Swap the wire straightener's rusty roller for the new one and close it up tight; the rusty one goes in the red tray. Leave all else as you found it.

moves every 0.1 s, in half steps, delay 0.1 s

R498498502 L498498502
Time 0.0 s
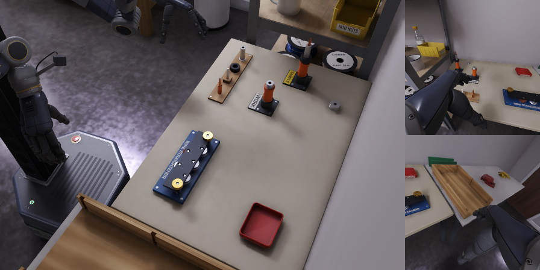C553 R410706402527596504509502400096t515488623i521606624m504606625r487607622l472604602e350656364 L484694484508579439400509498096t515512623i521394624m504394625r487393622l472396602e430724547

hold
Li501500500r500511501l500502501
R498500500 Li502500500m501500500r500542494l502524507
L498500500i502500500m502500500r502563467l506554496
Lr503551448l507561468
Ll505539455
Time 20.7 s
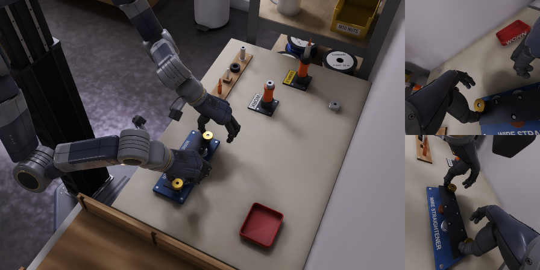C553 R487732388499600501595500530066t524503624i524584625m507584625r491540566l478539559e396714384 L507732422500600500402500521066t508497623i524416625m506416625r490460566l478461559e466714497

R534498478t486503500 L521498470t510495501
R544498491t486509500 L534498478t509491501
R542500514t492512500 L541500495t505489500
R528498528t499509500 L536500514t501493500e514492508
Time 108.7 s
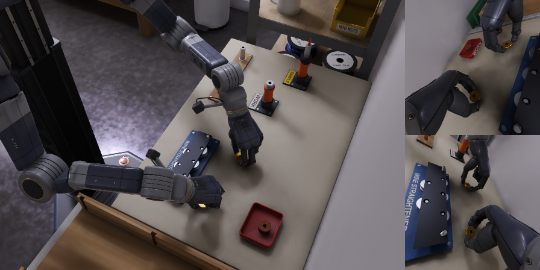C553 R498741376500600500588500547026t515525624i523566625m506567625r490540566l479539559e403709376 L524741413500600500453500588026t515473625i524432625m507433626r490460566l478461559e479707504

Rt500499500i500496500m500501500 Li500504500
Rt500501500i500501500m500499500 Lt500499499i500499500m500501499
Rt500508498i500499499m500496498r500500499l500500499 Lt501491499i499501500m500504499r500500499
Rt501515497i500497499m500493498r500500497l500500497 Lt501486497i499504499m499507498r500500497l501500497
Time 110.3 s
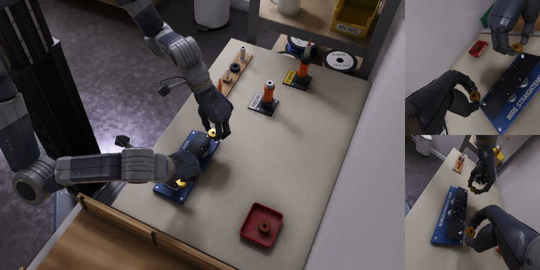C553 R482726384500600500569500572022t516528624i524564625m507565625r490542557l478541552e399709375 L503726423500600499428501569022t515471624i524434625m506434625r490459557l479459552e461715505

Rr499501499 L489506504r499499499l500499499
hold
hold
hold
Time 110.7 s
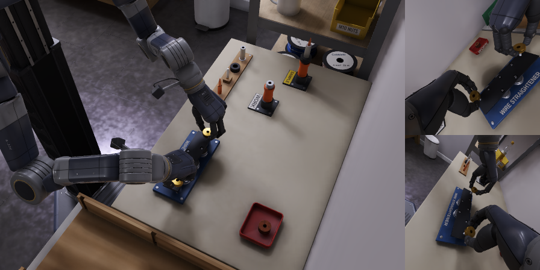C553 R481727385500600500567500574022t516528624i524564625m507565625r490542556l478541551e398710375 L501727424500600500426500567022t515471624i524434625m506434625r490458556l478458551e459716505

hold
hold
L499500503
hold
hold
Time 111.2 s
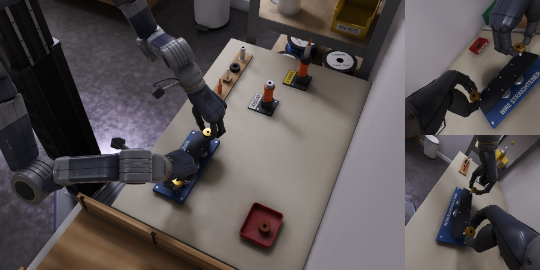C553 R481727385500600500567500574022t516528624i524564625m507565625r490542556l478541551e399710375 L501727424500600500426500567022t515471624i524434625m506434625r490458556l478458551e458716505

hold
R496500501500502500500 L496500501500502500500
R494502502500504500500 L494502502500504500500
R496504501500512500500 L496504501498512501500
R498504501500520500500 L498504501500520500500
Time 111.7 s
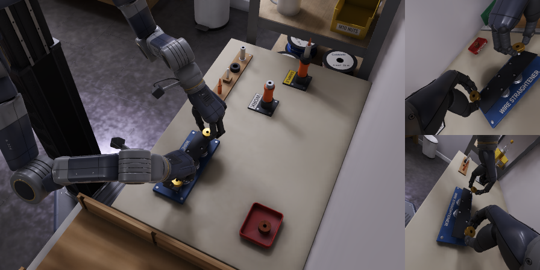C553 R481728385500600500570500571022t516528624i524564625m507565625r490542556l478541551e397711376 L501728424500600500429500570022t515471624i524434625m506434625r490458556l478458551e457716505

R498504501500524500500 L499504503500524500500
R498504501500526500500 L499506503500526500500e506496515
R499506503500528500500 L499506503500528500500
R499506503498528501500 L498506501500528500500
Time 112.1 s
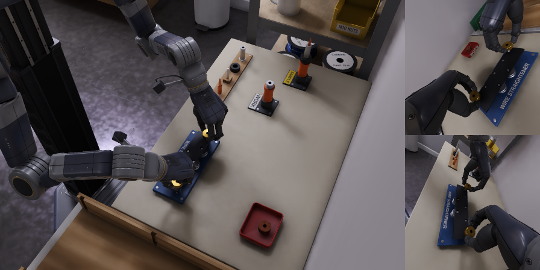C553 R481729385500600500583500556022t516528624i524564625m507565625r490542556l478541551e394713381 L501729424500600500444500583022t515471624i524434625m506434625r490458556l478458551e458716508

R498504501498526501500 L496506501500526500500
R498504501499526498500 L498504501500526500500
R498504501499528498500 L498502501498528501500
R498502501500526500500 L496502501498526501500
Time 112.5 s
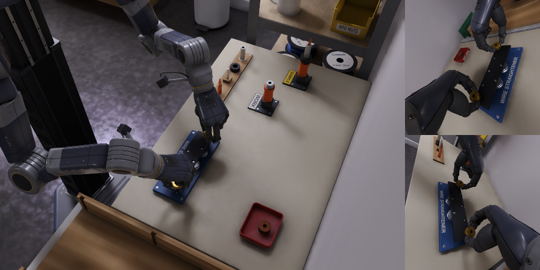C553 R481730385500600500593500537022t516528624i524564625m507565625r490542556l478541551e391715386 L501730424500600500462500593022t514471624i523435625m506434626r490458556l478458551e461714510

R498502501500516500500 L496502501500516500500
R497502499
hold
hold
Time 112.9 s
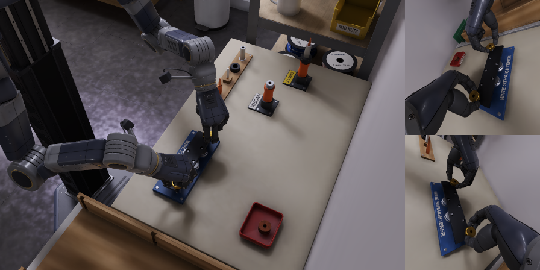C553 R481730385500600500595500530022t516528624i524564625m507565625r490542556l478541551e390716387 L501731424500600499469501595022t514471624i523435625m506434626r490458556l478458551e462714511

R503502501t500508498i499497499m500495498 L499502496t501492498i500504499m500505498
R510502503t500501500i500499500m500499500 L501500491t500501500i500501500m500501500
R512500504t500499500i500502500m500502500 L501500487t500501500i500498500m500498500
R514500503t500500499i500504500m500504500 L503500486t500501499i500496500m500496500
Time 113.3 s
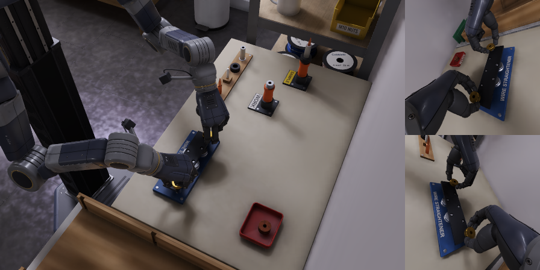C553 R482730386500600500595500530026t515522625i523563625m507564625r490542556l478541551e392715386 L501731423500600500469500595026t514476625i524435625m506435625r490458556l478458551e465713510

R514502503t500500499i500505500m500506500 L504500488t501500499i500494500m500495500
R514502508t500499499i500509500m500509500r500499502l500499502 L506502487t501502499i500491500m500492500r500501502l500501501
R516502519t499492499i500516500m500516500r501497503l501497503 L517502483t502509499i500485500m500485500r501503503l501503503
R521502531t499492499i500515500m500514500r500498506l501498505 L528500478t501510499i500487500m500486500r500501506l501502505
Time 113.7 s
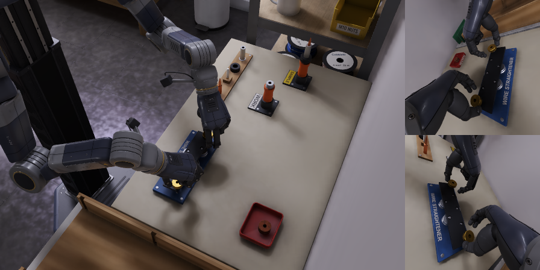C553 R484731387500600500595500530049t515511624i524574625m507575625r490541558l478540553e393715385 L503731420500600500470500595049t515489624i524424625m506425625r490460558l478460552e468712509

R529500531t500495499r500499504 L532500472t500506500m500491500r500500504
R536498527t501500500r500500503e526488479 L527500466t499500500r500501503l500500502
R540498514t499504500r500500502l500500502 L511500457t501495500r500500502l500500502
R540498497t497505500r500500502 L495500455t503493500r500500502
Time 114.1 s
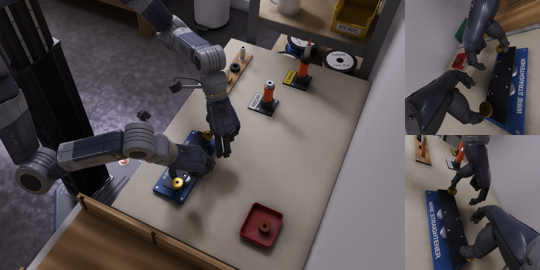C553 R492731393500600500595500530064t518504624i524583625m507584625r490540562l479539556e399713382 L509731414500600500469500595066t512497624i524416625m506416625r490461562l478461556e477708506

R529498476t496504500r500500502l500500502 L472498466t505493500r500500502
R511498461t498503500r500500502 L457496483t505494501r500500502l500500502e495504493
R486496465i500503500r500500502l501500502 L451498506t504497501r500500502
R468498478i500504500r500500502 L464498529t502499501
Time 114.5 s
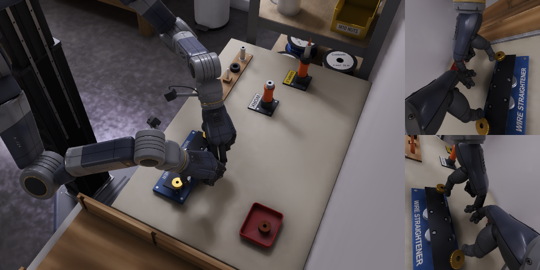C553 R495731386501600500595499531058t514510624i524583625m507584625r490540565l479539559e401711379 L502731410500600500469500595058t516489624i523416625m506416625r490460565l478461558e476709505

R461500489 L485498538t499501500l501500501
R464502501t502494501i500500501 L499500537t497504500
R471502514t505493501 L512502530t495507500
R478502526t508493501i500499500 L521500520t493507500
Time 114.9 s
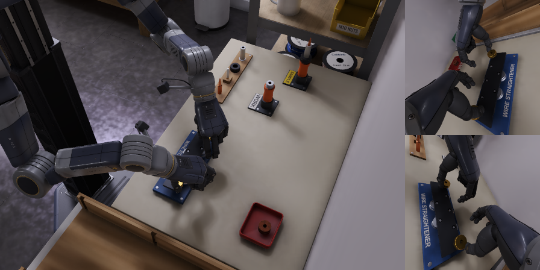C553 R488731384501600499595499531059t508510624i524585626m507584625r490540566l479539560e396713382 L501731416500600499469500595057t521488625i524416625m506416625r490460566l479461559e469712508

R492502535t510496501 L532500509t491505499
R506500538501500502500t511500501 L538500498t489502499
R520500535t509505501 L537500484t489495499
R532500526t505509500 L531498471t489490500
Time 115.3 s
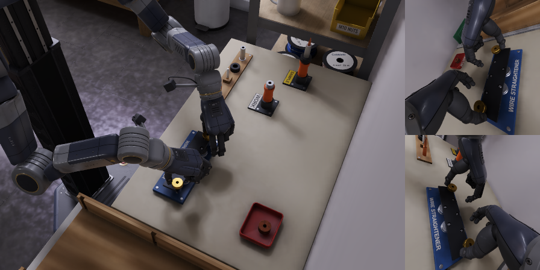C553 R489731392500600500595500531066t519502625i523584625m507584625r490540566l479539560e396714383 L506731417500600500469500595070t513501624i524416625m506416625r490460566l479461559e474710508

R536502510t501508500 L513498461t496488500
R531500492t497504500 L494498462t500491500
R518496476t495501500 L473498474t505497500
R506496466 L460496490t506501501
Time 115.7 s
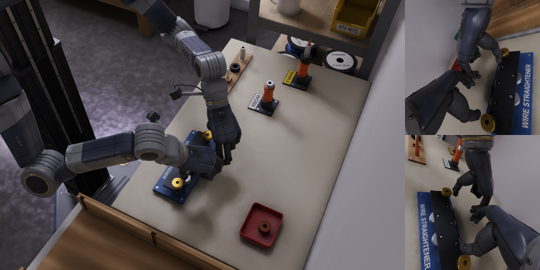C553 R496731390499600500595501531058t518510625i524582625m507584625r490540566l479539560e402711380 L508731409500600500468500595058t510489624i522415625m506416625r490460566l479461559e478708504

R487496466i500503500 L453498512e480510510
R470498477i500504500 L464500529i502499501e469512521
R463502487i500501500 L485500538t501503500
R461502500t501492500 L499502537t499507500
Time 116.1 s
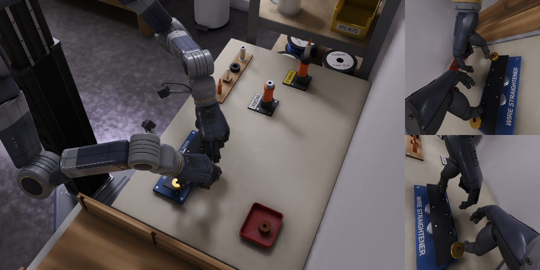C553 R492731384501600500595500531053t512516624i523585625m507584625r490540566l479539560e398712380 L500731413500600499469501595054t519485625i524415626m506416625r490460566l479461559e472711507

R467502515t503491500 L512500532t496508500
R479502528t506490500 L522500524t494508499
R492500535t509494501 L532500511t491506499i500500499
R506500536t511499501 L537500501t489502499
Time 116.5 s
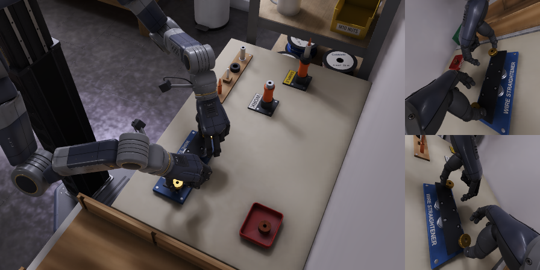C553 R487731387500600500595500531067t510502624i523584625m507584625r490540566l479539560e395714383 L503731417500600500469500595067t521498624i524416626m506416625r490460566l479461559e471711509

R520500535t510505501 L537500485t489496500
R530502527t506509501 L532500472t488491499
R536502510t502510500 L514498460t494487500
R532500494t497505500 L494498462t500489500
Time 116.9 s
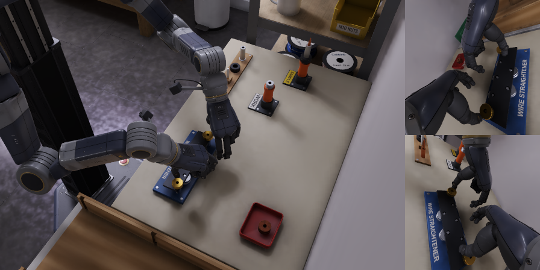C553 R493731393499600500595501531062t520507625i523584625m507584625r490540566l479539560e400712382 L509731413500600500469500595063t509494623i524415625m506416625r490460566l479461559e478708506

R519496478t496502500 L473496474t504495501
R504496466t495500500 L460496490t505500501
R486496465 L453498512t505502501i501501501
R471498475i500505500 L460500531i502501501
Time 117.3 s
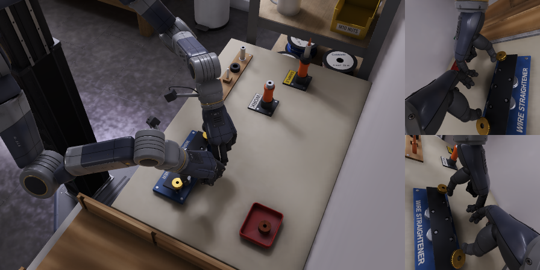C553 R495731386500600500595500531057t515511624i524583625m507584625r490540566l479539560e401711380 L502731410500600499469500595057t513488624i523415625m506416625r490460566l479461559e475709504

R463502487 L485502538t502503500e473512524
R461502500t501493500 L499502537t500508500e483506522
R467502515t504492500 L512500532t497509500
R478502526t506492500 L520500524t494508500
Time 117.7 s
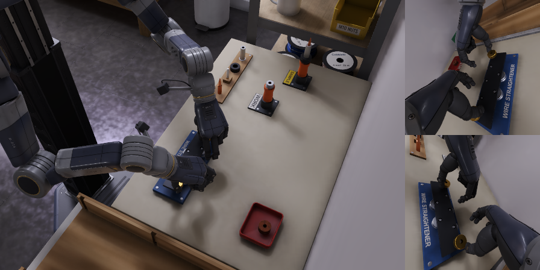C553 R488731384500600500595500531059t508510624i524585626m507584625r490540566l479539560e396713382 L501731416500600499469500595058t521489625i524416626m506416625r490460566l479461559e470711508

R489500521t509495501i500499500 L517500517t492506499
Rt510500501 L513500510t490503499
Rt508503501 Lt491499499
R500500504t507506501 Lt492496499
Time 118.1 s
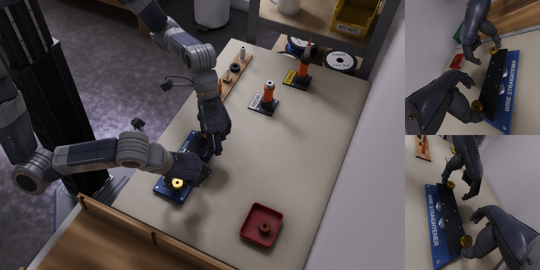C553 R487731387500600500595500531068t515501624i524584626m507584625r490540566l479539560e395714384 L503731418500600500469500595067t516497624i524416626m506416625r490460566l479461559e470711509

Rt505508500 Lt494494500
Rt504510500 Lt495493500
Rt502511500 Lt497492500
R500500506t501511500 L504498500t498491500
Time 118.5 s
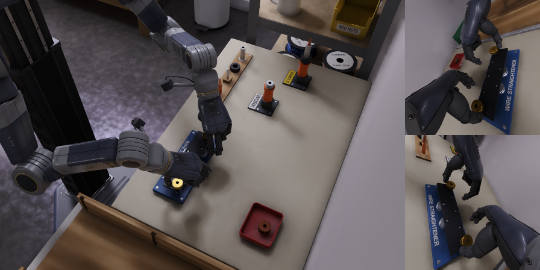C553 R487731387500600500595500531066t518503624i524584626m507584625r490540566l479539560e395714384 L503731418500600500469500595066t512497624i524416626m506416625r490460566l479461559e470711509

R504500516t500512500 L516500496t499490500
R511500528t500513500 L527500492t500489500
R522498530t499514500e513494490 L531500479t501487500
R532498522t498515500e521488483 L524500469t502486500
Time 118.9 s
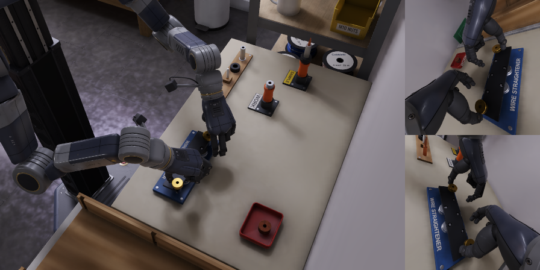C553 R489731392499600500595501531060t520509624i524584626m507584625r490540566l479539560e396714383 L507731417500600500469500595064t509495623i524416626m506416625r490460566l479461559e474709508

R535500508t496510500 L509498462t505487501
R531500497t497499500 L492498464t505494501
R520496479t498493500 L473496476t503504501
R506496466t499492500 L460498492t501507500
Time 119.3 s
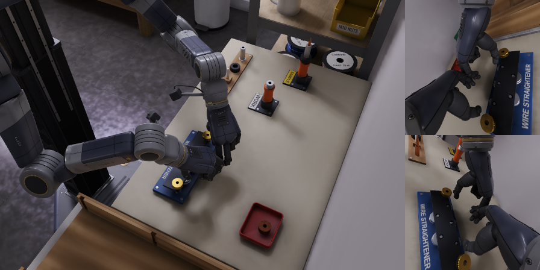C553 R496732390499600500595501531053t516515624i524581626m507584625r490540566l479539560e402711380 L507731410500600500468500595054t515484625i522415626m506416625r490460566l479461559e478707504

R488498464i500503499 L455500511
R469500476t500497500i500504499 L469498529
R461500487i500501500 L485500538t500504500
R462500502t501494500 L497500537t499507500
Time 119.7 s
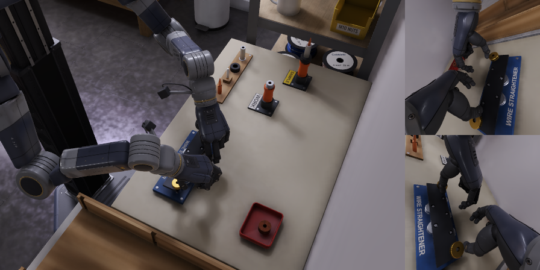C553 R492731384500600500595500531054t512515624i524585625m507584625r490540566l479539560e398712380 L500731413500600499469501595053t519484624i524416626m506416625r490460566l479461559e471711507

R467502515t504492500 L512500532t496509500
R478502526t507492501 L522500524t494509500
R492500535t509495501 L531500514t491507500
R506500538t510500501 L537500502t489503500e535484501
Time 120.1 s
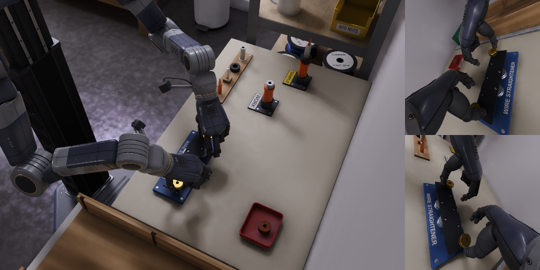C553 R487731387500600500595500531067t511502624i524584626m507584625r490540566l479539560e395714383 L503731417500600500469500595067t521498624i524416626m506416625r490460566l479461559e470711508

R520500535t509505501 L537500485t489496500
R532500526t506509501 L532500472t490490500
R536500510t502510500 L513500463t496487500
R532500494t498506500 L493500464t501489500
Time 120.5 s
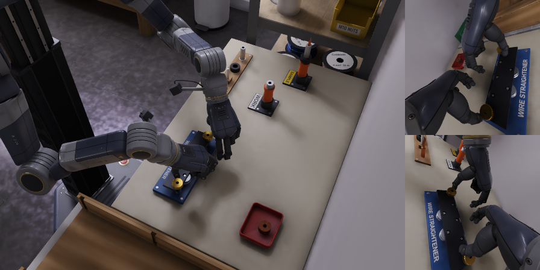C553 R493732393499600500595501531061t520508625i524584626m507584625r490540566l479539560e399712382 L509732413500600500469500595063t509494624i524416626m506416625r490460566l479461559e478708506

R519498478t496502500 L473496476t505496500
R506496466t495500500 L460496490t505500501
R486496465 L452498510t504501501
R469500476i500503500 L467500530t502501500i502499499
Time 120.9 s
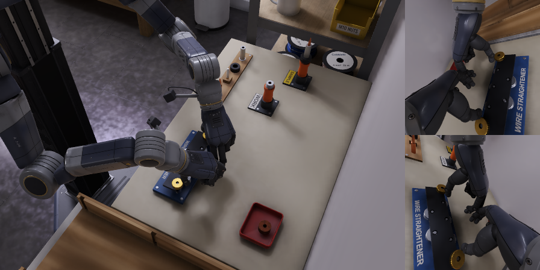C553 R495731386500600500595500531058t515511624i524584626m507584625r490540566l479539560e401711379 L502731410500600499469501595057t514488625i523416626m506416625r490460566l479461559e475709505

R461500487t500498500i500501500 L486500540t501503500
R462502502t501493500 L500500539t499507500
R470502516t504492500 L512500532t496509500
R479500528t507492500 L522500524t494509499i499500500e510494513
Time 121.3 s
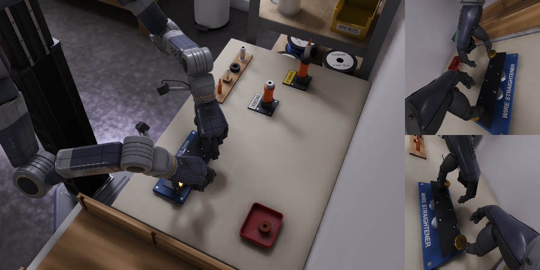C553 R488732384500600500595500531059t508510624i524585626m507584625r490540566l479539560e396713382 L500731416500600499469500595058t521488625i524416625m506416625r490460566l479461559e469712508

R492500533t510495501 L533500513t492507499e524486508
R506500536t511500501 L537500501t490503499
R520500535t509505501 L535500486t489496500
R532502528t505509501 L532500472t488491500
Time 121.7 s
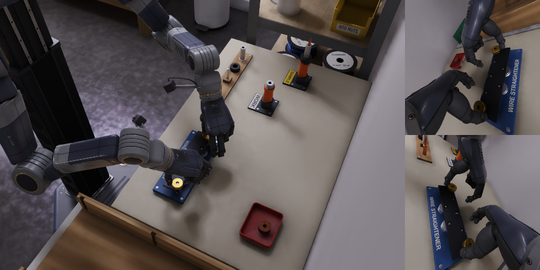C553 R489731391500600500595500531068t519502624i524585626m507584625r490540566l479539560e396714383 L506732417500600500469500595072t516503624i523416625m506416625r490460566l479461559e474709508

R536502510t501509500 L516500459t492487500
R531500492t497504500 L495500459t499488500
R518496476t496502500 L473496474t503494500
R504496466t496500500e506490478 L460496492t505499501
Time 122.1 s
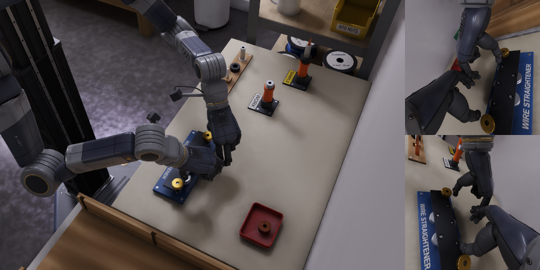C553 R496732390499600500595501531059t518510625i524582626m507584625r490540566l479539560e401711380 L508732409500600500468500595059t509489624i522415625m506416625r490460566l479461559e479707504

R487496466 L454498514t505502501i502501501
R471498475t498499500 L462498530
R463500487 L485500538t502504500
R461502500t500492500 L498502539t500508500
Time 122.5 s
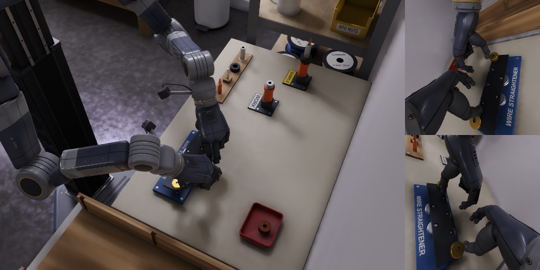C553 R492731384500600500595500531053t512516624i524585626m507584625r490540566l479539560e398712380 L500732413500600499469501595053t518484625i524416626m506416625r490460566l479461559e471711507

R467502515t503491500 L511502534t497510500
R477502524t506491500 L520500524t494509499
R489500521t509495500 L519500516t492507499
R497500514t510500501 Lt490503499
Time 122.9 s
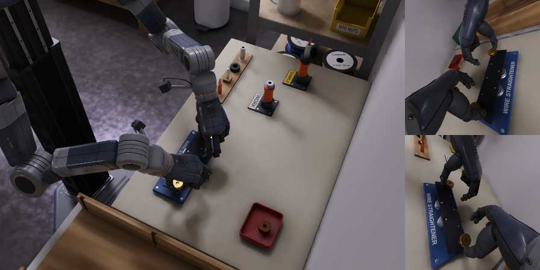C553 R487732386500600500595500531066t511503624i524585626m507584625r490540566l479539560e394714383 L502732418500600500469500595065t520496624i524416626m506416625r490460566l479461559e469712509

Rt508503501 Lt491499500
Rt506505501 Lt493496500
Rt504508500 Lt495494500
Rt503509500 Lt497493500
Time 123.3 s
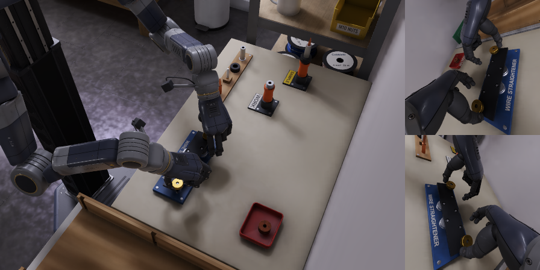C553 R487732387500600500595500531067t517502624i524585626m507584625r490540566l479539560e394714383 L503732418500600500469500595067t512498624i524416626m506416625r490460566l479461559e469712509

Rt502510500 Lt499492500
Rt502511500 Lt500491500
R504498511t501512500 L510498498t501490500
R507498523t501513500 L522498496t502489500e529486502
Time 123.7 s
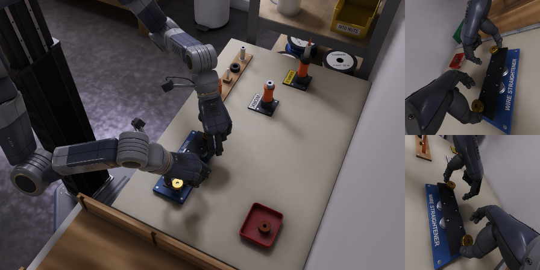C553 R487732388499600500595501531066t518503624i524585626m507584625r490540566l479539560e395714383 L503732418500600500469500595066t512497624i524416626m506416625r490460566l479461559e470711509

R518498529t500514500 L529500486t501488500
R528500528t499515500 L530500473t502486500
R534500515t496513500 L518498463t504486501
R533500502t496503500 L497498458t504491500
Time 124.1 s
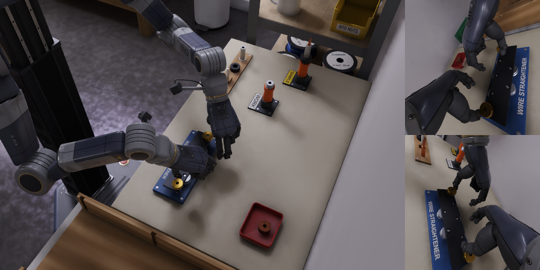C553 R492732393499600500595501531053t517517624i524585626m507584625r490540566l479539560e399713382 L509732414500600500469500595055t513485624i524416626m506416625r490460566l479461559e478708507

R524496484t498494500 L472498468t502502501
R514496469t499492500 L454498481t501507500
R496496463 L446498504
R479498468t500497500i499506499 L446498526i502502500
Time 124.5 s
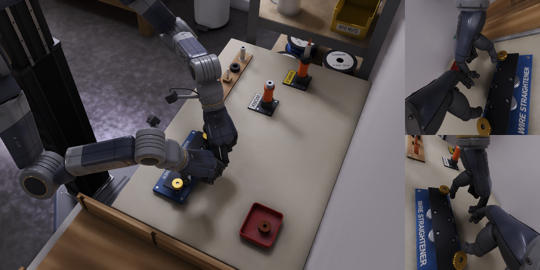C553 R496732387500600500595500531057t515511624i524583626m507584625r490540566l479539560e401711379 L502732409499600500468500595058t515489624i523416626m506416625r490460566l479461559e476709504

R463500482 L479498540t500502500i501500500
R459502494t500494500 L498500539
R465502509t503490501i500499500 L514500529t499501500
R474502521t506490501i500499500 L521498522e511492513
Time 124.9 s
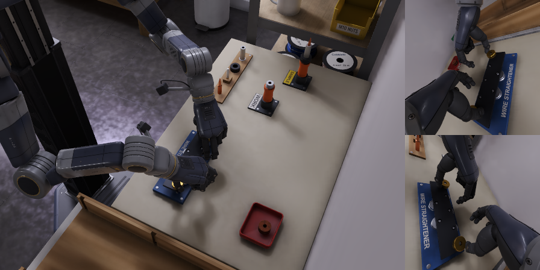C553 R489732384500600499595500531056t508513624i524585625m507584625r490540566l479539560e396713381 L500732416500600499469501595058t520489624i524416626m506416625r490460566l479461559e468712508

R485502532t509492501 L531498514t494502500e524486508
R498500537t511497500 L536500505t492501500
R513500540t510502500 L539500491t489497500
R526500535t507507500 L538500477t488491500
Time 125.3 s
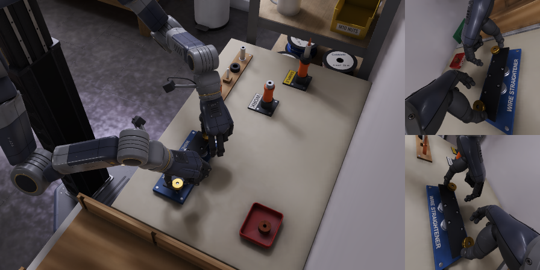C553 R488732391500600500595500531068t518501624i524584625m507584625r490540566l479539560e395714383 L506732418500600500469500595071t517502624i524416626m506416625r490460566l479461559e473710509

R535500518t502508500 L522498463t492486500
R535500497t497505500 L498498456t498488500
R527498476t496503500 L474498465t503497500
R514496460t496501500 L454496481t505501500
